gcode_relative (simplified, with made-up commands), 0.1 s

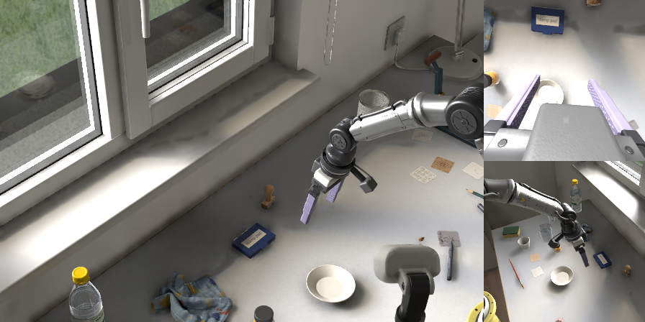R 465 24 169, 20 0 -98, 0 -100 0, 80. Camera -242 1073 1405, 50 -56 -66, -74 -68 2

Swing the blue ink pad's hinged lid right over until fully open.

G91 G1 X12.1 Y8.3 Z-16.8 A0.0 B-2.9 C-0.1 S80.0
